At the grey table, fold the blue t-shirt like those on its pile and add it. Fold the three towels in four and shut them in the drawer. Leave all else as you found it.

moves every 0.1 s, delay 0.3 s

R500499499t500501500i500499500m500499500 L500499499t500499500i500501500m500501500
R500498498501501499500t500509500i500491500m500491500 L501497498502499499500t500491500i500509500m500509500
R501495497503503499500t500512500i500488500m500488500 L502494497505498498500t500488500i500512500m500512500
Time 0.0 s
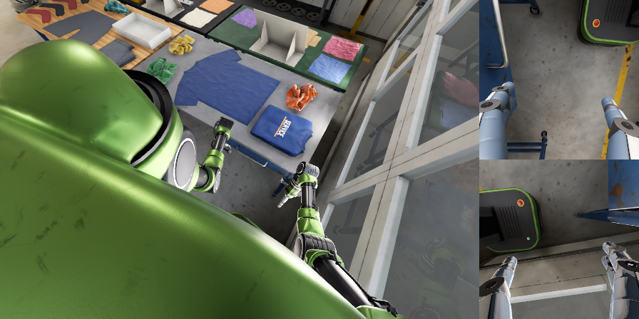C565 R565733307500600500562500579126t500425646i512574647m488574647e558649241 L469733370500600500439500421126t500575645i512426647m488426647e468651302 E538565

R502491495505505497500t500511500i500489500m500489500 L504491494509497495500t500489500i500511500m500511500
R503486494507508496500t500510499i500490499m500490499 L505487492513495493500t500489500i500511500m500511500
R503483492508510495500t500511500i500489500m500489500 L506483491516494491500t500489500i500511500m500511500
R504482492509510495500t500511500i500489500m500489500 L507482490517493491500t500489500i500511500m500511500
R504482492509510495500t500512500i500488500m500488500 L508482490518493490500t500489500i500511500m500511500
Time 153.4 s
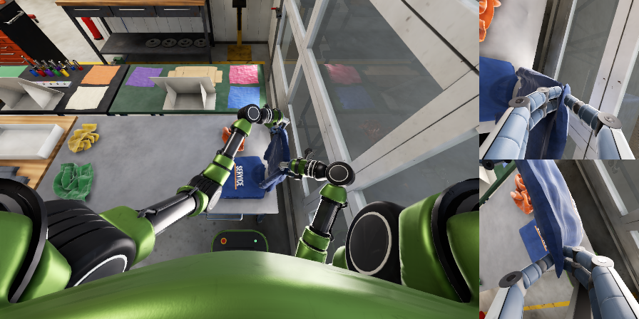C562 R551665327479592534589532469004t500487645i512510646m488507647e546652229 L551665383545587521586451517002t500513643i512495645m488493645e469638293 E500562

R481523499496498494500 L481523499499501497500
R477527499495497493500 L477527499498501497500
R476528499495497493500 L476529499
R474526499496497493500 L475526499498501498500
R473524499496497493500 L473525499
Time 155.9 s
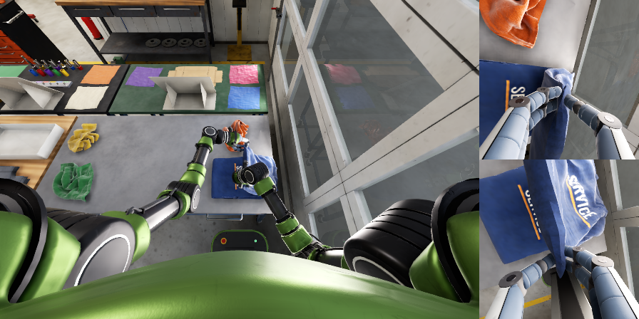C562 R506705326514598512598489483004t500488644i512510647m488508647e559654242 L506705382552585510583447514002t500513643i512495645m488493645e451643291 E500562

hold
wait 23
Re499507502 L500498499e500507499
R500499499e499512502 Le499513497
Re498518503 Le499519496
R500498499e498520503 Le499522496
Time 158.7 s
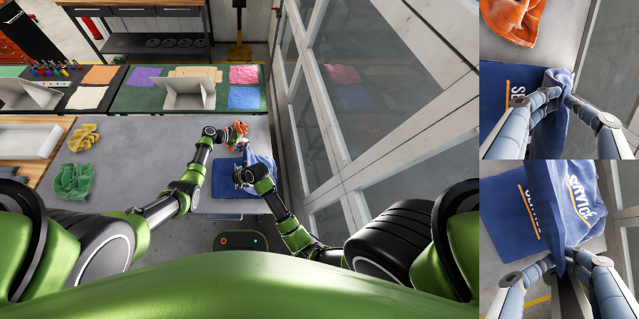C562 R506705326513598512598489483004t500488644i512510647m488508647e559654242 L506705382552585510584447514002t500513643i512495645m488493645e451644291 E500562

Re498522504 Le499524496
Re497524505 Le499526497
Re497526506 Le499527497
Re496527507 L500498499500500499500e499527498
Re496527507 L500499499e499527498
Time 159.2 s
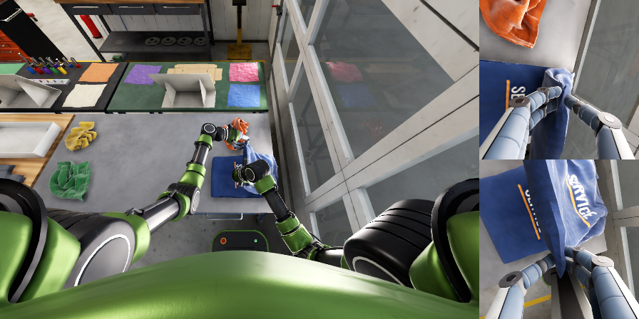C562 R506697326513598512598489483004t500488644i512510647m488508647e559655242 L506698382552585510584447514002t500513643i512495645m488493645e451645289 E500562

R500499499500500499500e496525507 Le500525499
Re496523507 Le500523500
R500500499e496521507 Le500520501
Re496518506 Le500517501
L500500499
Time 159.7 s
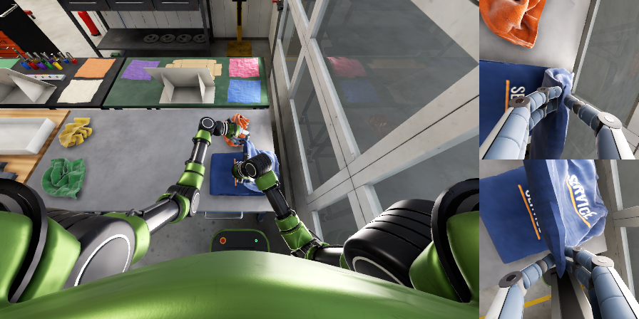C562 R506687326513598512598489483004t500488644i512510647m488508647e557655245 L506687382553584510583446514002t500513643i512495645m488493645e450646288 E500562

Re498509504 Le500508501
hold
hold
hold
hold
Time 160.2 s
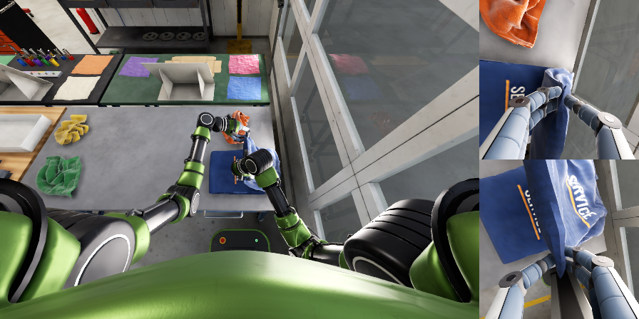C562 R506681326514598512598488483004t500488644i512510647m488508647e556654246 L506681382553584510583446514002t500513643i512495645m488493645e450645288 E500562

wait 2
R497503498 L496502499
R492506498499499499500 L492505499
R486510498499498498500 L486510499
R481513498499498497500 L482513499
R479515498499498496500 L479515499
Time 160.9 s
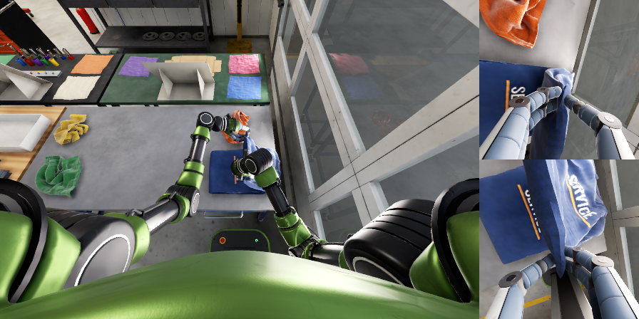C562 R505681326514598512598488483004t500488644i512510647m488508647e556654247 L505681382553584510583446514002t500513643i512495645m488493645e450645288 E500562

R478516498498499496500 L478516498500501499500
R478516497498498496500 L478516499
R478516498499498497500 L478516499
R478516497499498497500 L478516499500501500500
R478516498499499496500 L479516498
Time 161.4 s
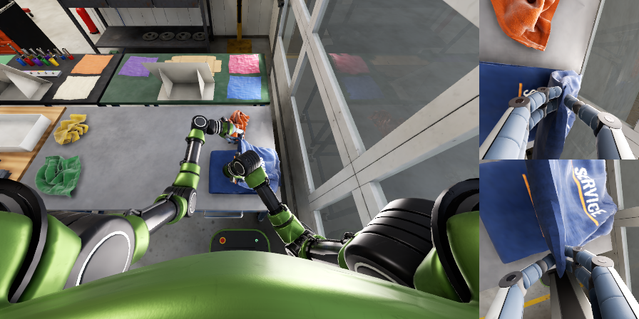C562 R497687326519598510597482486004t500488644i512510647m488508647e553654251 L497688382553584510583446513002t500513643i512495645m488493645e447645287 E500562

R478516498498499495500 L479516498499501499500
R478517498498499495500 L479517498499501498500
R479517498498499495500 L478517499499501498500
R479518498498499494500 L479517499500501497500
R479518497498499494500 L479517499500501497500
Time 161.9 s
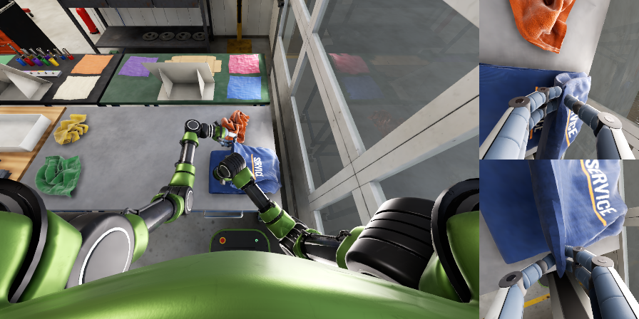C562 R488695325525596508596476488004t500488644i512510647m488508647e548653256 L487695382555583509582445513002t500513643i512496645m488493645e444645289 E500562

R479517498498499494500 L480517498499502497500
R479517498498499493500 L480517498499502497500
R479517498498499493500 L480517498499502497500
R479517498497499493500 L479518499499501497500
R479518498497499492500 L479518499499501496500
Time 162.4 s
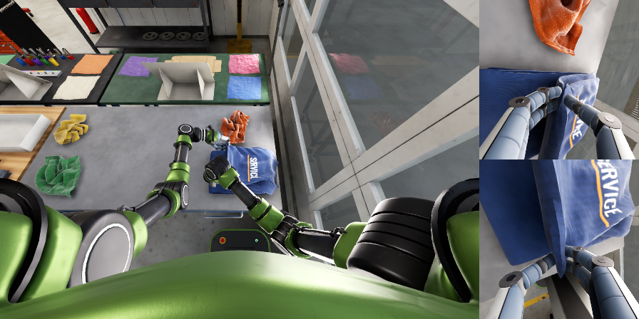C562 R479702325534594506594466490004t500489644i512511647m488509648e540652262 L479702381559581507580441512002t500513643i512496645m488493645e440642293 E500562

R479518498497499490500 L480518499500502495500
R480518498497499489500 L481518499500502495500
R483515499497499490500 L484515499500502496500
R487512499497499493500 L489509498500501497500
R493507499498499496500 L495503497
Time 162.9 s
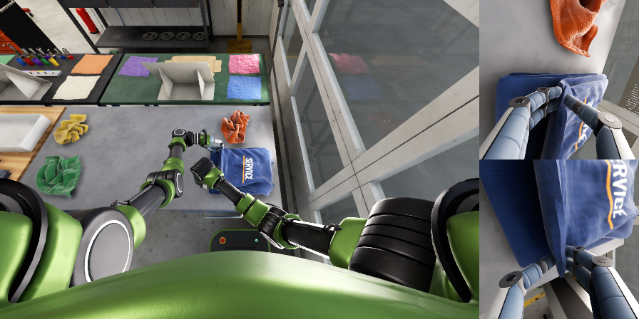C562 R470710324547588502588453493004t500489644i512511647m488509648e528648269 L470711381564577505576436510002t500513643i512496645m488493645e435635303 E500562

R497502498
hold
hold
hold
hold
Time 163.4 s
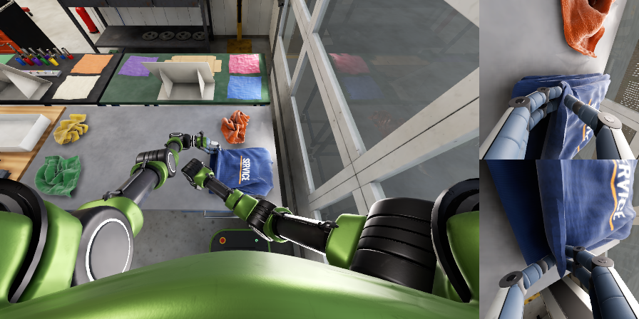C562 R467713324553585500585447496004t500489644i512511647m488509648e522644272 L467713381566575504574434509002t500513643i512496645m488493645e431626313 E500562

L500498498
R501500499
hold
hold
hold
hold
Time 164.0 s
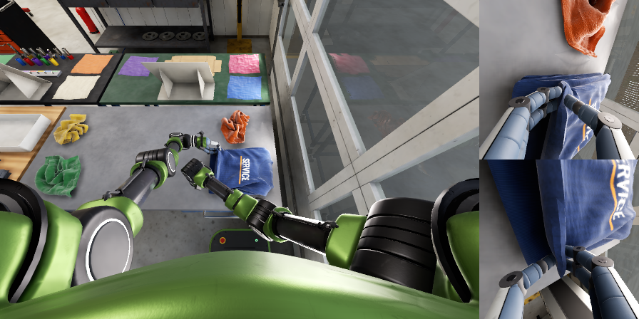C562 R467714324553585500585447496004t500489644i512511647m488509648e522644272 L467713381566575504574434509002t500513643i512496645m488493645e431626313 E500562

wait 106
R495500500500500499500 L496499499502498500500e499508492
R491501500500501498500 L490500500504497501500e499519480
R488501500 L486501500506495502500e499525474
R491501500500500498500 L486501501507495502500e499520477
R494500500 L490500500e499511486
Le499504496
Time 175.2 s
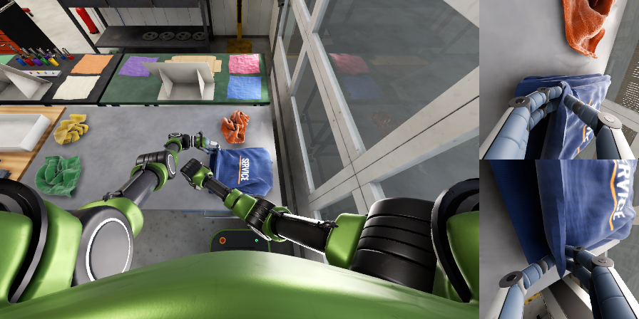C562 R465714324554584500584446495004t500489644i512511647m488509648e519643274 L465714381566575507575434509002t500513643i512496645m488493645e431631308 E500562

hold
hold
hold
hold
hold
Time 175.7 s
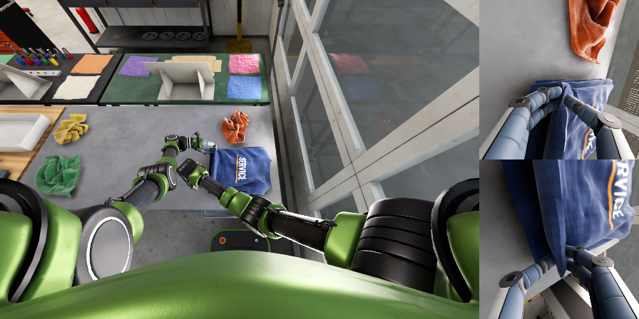C562 R463714325555583500583445495004t500489644i512511647m488509648e517641275 L461714382564576513575435509002t500513643i512496645m488493645e431634304 E500562

Rt500518491i500484492m500481490 Lt500483492i500512494m500513494
Rt500505497i500496496m500495495 Lt500494497i500499498m500501498
Rt500491501i500508499m500509498 Lt500507501i500486501m500488501
Rt500487502i500511500m500513499 Lt500511502i500482501m500484501
Rt500485502i500512500m500514500 Lt500513503i500482502m500484501
Lt500508502i500490501m500491501
Rt500497500i500503500m500504500 Lt500502500i500496500m500497500
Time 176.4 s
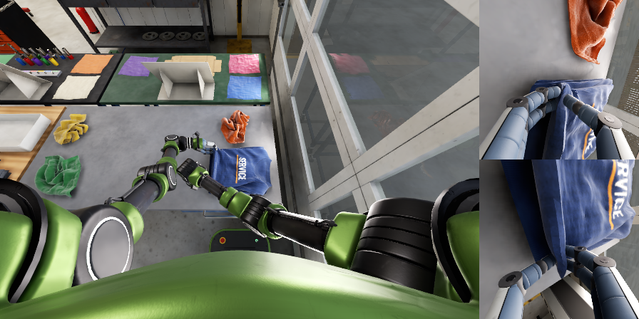C562 R463714324555583500583445495011t500486644i512514646m488513646e517641275 L461714382564576514575435509010t500515643i512489645m488488646e431634304 E500562

Rt500501500m500500501
Rm500499500 Lt500499500i500501500
R501499499
hold
L501498499
hold
R501498499 L501497499
hold
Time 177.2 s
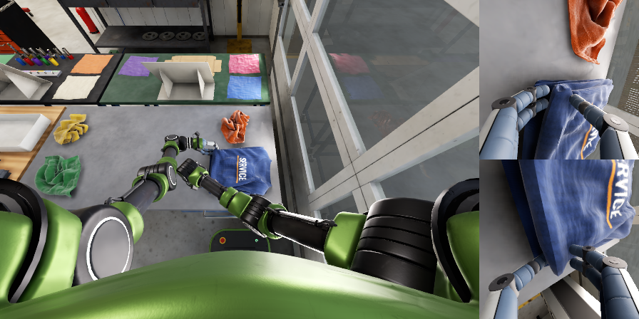C562 R463714324555583500583445495030t500476645i512523646m488523646e517641275 L461714382564576514575435509030t500524646i512477647m488477646e431634304 E500562

hold
L502498498
hold
hold
hold
hold
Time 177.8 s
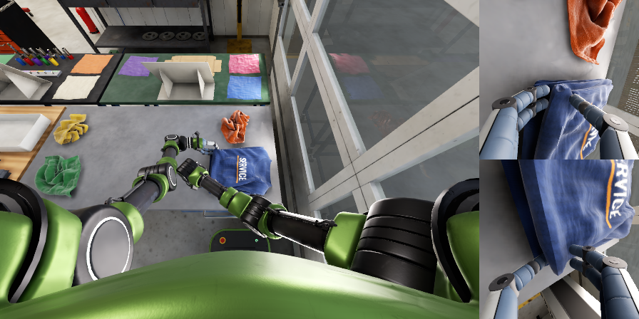C562 R463714324555583500583445495030t500476645i512523646m488523646e517641275 L462714382564576514575435509030t500524646i512477647m488477646e431634303 E500562

hold
L501498498
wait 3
R501499499 L497493498
L494489497
L494490497
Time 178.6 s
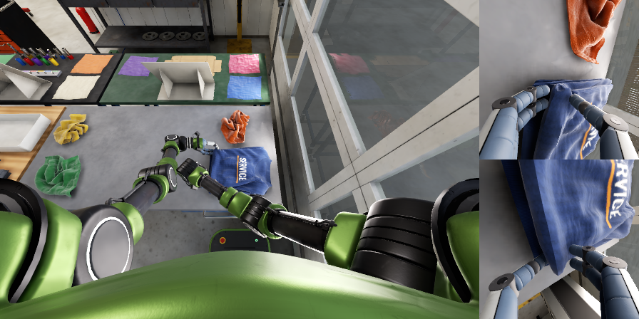C562 R463714324555583500583445495030t500476645i512523646m488523646e517641275 L462714382564576514575435509030t500524646i512477647m488477646e431635303 E500562

hold
hold
R501499499
hold
hold
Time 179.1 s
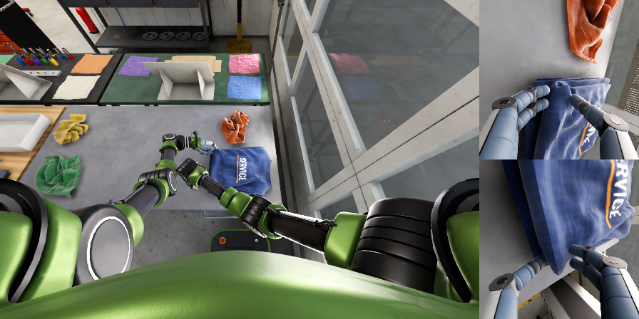C562 R463714324555583500583445495030t500476645i512523646m488523646e517641275 L460711381564576514575435509030t500524646i512477647m488477646e431637300 E500562

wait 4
R501499499 L497494498
L492488497
L485480495
R501498499 L480475494500500501500
R499496499 L474473495500499503500
R497492499 L471475497500498505500
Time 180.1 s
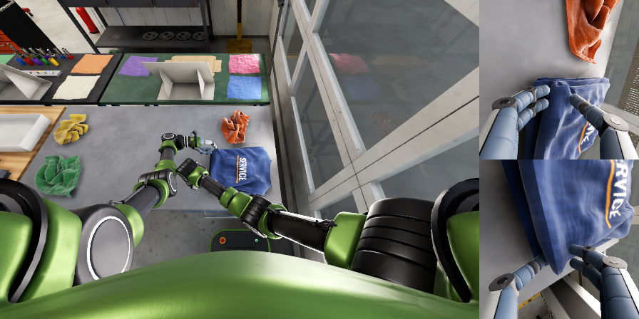C562 R463714324555583500583445495030t500476645i512523646m488523646e517641275 L458709381564576514575435509030t500524646i512477647m488477646e431638297 E500562

R494489499 L468478500501497507500
R493486499 L467480501501496508500
R492485499 L466482502501495510500
R491485499 L466482502501495510500
R491485499 L466482502501495510500
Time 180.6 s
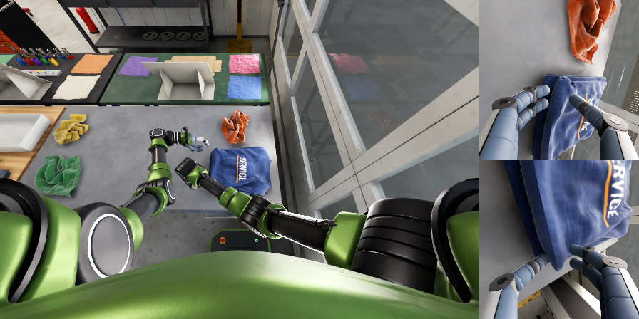C562 R462711324555583500583445495030t500476645i512523646m488523646e516641275 L446699380559579515579439510030t500524646i512477647m488477646e429642291 E500562

R491484498501501501500 L466483502500496510500
R492482498503501505500 L466483502500496510500
R493481498505501510500 L468484502501496510500
R495481497507501514500 L471486500501496508500
R497481496508501517500 L475488499501496507500
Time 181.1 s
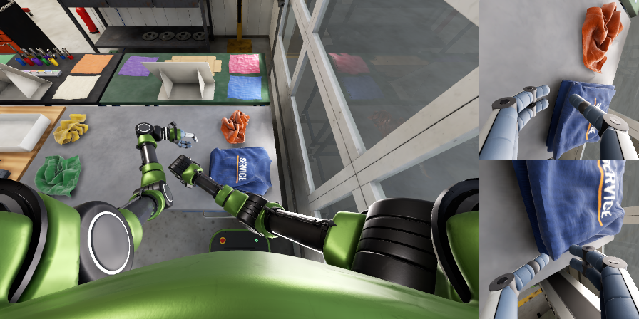C562 R458705324555584500584446495030t500476645i512523646m488523646e514640275 L431692382546587520586451516030t500524646i512477647m488477646e426642290 E500562

R498481496509501518500 L478489499501496506500
R498481496510501519500 L479490499501496505500
R497481496510502519500 L479490499501497505500
R497482496510502519500 L479490499500497505500
R497482496509502519500 L479490499500497505500
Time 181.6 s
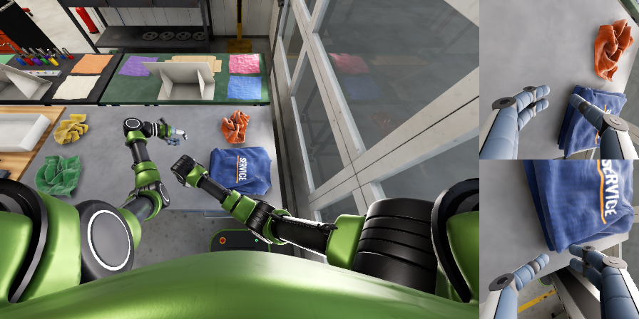C562 R455697324535593509593466489030t500476645i512523646m488523646e525647268 L419687382535591523590460520030t500524646i512477647m488477646e424642289 E500562

R498483496509501519500 L480490499501497505500
R498485496508501516500 L483492499501498505500
R499489497507501512500 L487493499501498504500
R499493498504501507500
R500497499502500504500
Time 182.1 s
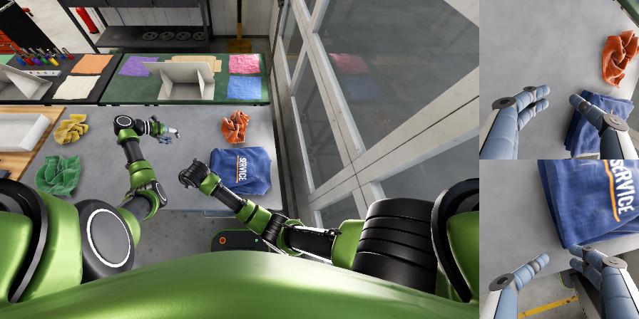C562 R452690323508597522599495484030t500476645i512523646m488523646e537651260 L409684382528593525591466524030t500524646i512477647m488477646e421641289 E500562

R500498499
R501499499 L500499499
hold
hold
B502502500
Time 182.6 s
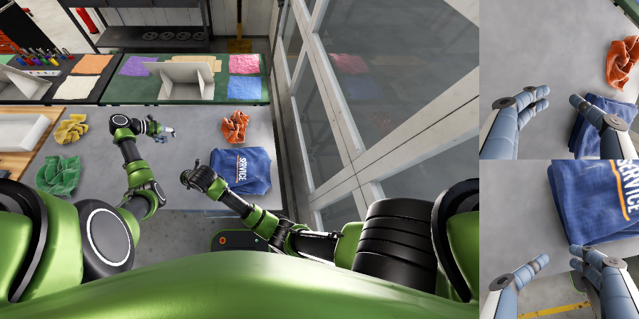C562 R452688322500596526598505483030t500476645i512523646m488523646e540652258 L406683382525593526592469525030t500524646i512477647m488477646e421641289 E500562

B509509500
B519519500
B528528500
B536535499
B541540499
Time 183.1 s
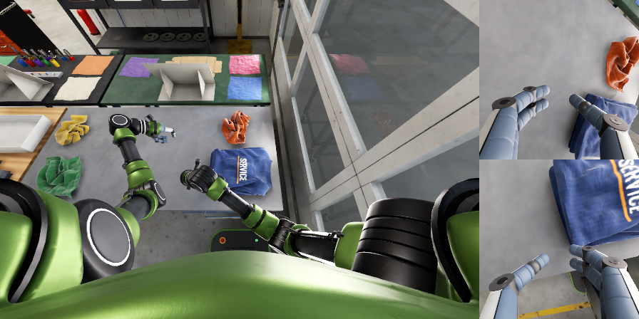C561 R450687324499596527598505483030t500476645i512523646m488523646e538652261 L405681383524593527592469525030t500524646i512477647m488477646e418641291 E500562

B544543499
L501499499 B544544500
B543542500
B539538499
B532532499
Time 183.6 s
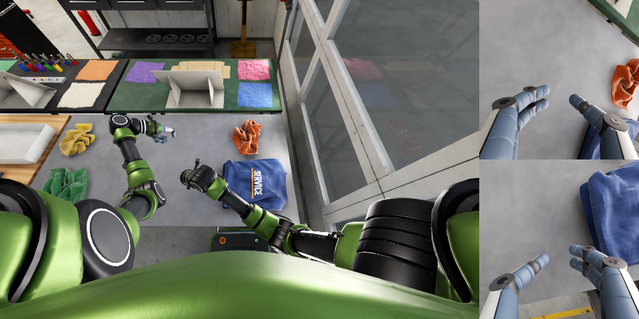C562 R452688322500597526598505483030t500476645i512523646m488523646e540652258 L406683382525593526592469525030t500524646i512477647m488477646e421641288 E500562

B524524500
B515515500
hold
hold
hold
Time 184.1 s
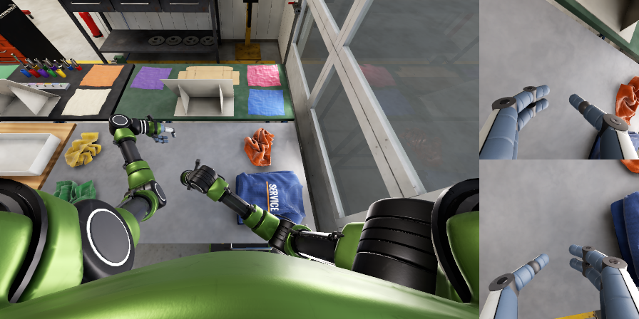C562 R453688321500597526598505483030t500476645i512523646m488523646e542652256 L407683381525593526591469525030t500524646i512477647m488477646e423641287 E500562

hold
hold
hold
hold
hold
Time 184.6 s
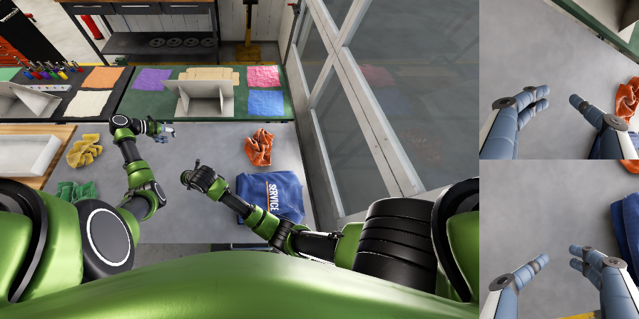C562 R451687323500596526598505483030t500476645i512523646m488523646e539652259 L406682383524593526592469525030t500524646i512477647m488477646e420641290 E500562

hold
hold
hold
hold
hold
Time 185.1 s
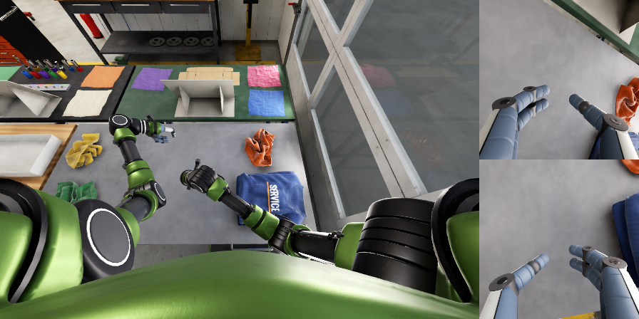C562 R452688322500596526598505483030t500476645i512523646m488523646e540652258 L406682382525593526592469525030t500524646i512477647m488477646e421641289 E500562

R501502499 L501502499
R501508499e500508500 L501507498e500508501
R502516498e500517500 L502516498e500517501
R501525499e500525500 L501524499e500524501
R501531499e500527500 L501531500e500526501
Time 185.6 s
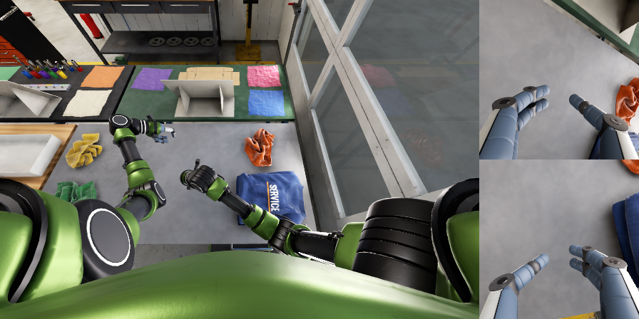C562 R452688322500596526598505483030t500476645i512523646m488523646e540652258 L406683382525593526592469525030t500524646i512477647m488477646e421641289 E500562

R501531500e500527500 L501530500e500526501
R501529499e500526500 L501528499e500526501
R501526499e500526500 L501525498e500526501
R501525498e499526501 L501524498e500526501
R501525499e499526501 L501524499e499526501
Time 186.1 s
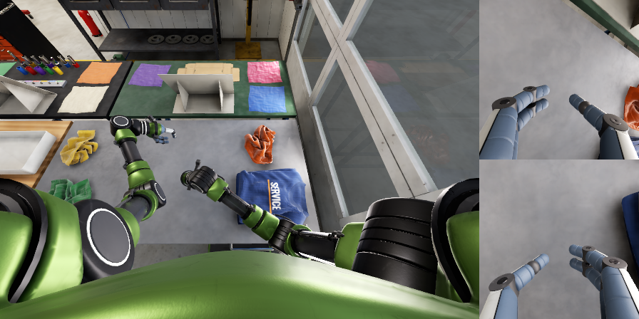C562 R452689322500596526598505483030t500476645i512523646m488523646e540652258 L406684382525593526592469525030t500524646i512477647m488477646e421641289 E500562

R501521499e499526501 L501521499e499526501
R501514499e498521501 L501514500e499521502
hold
L501500499
hold
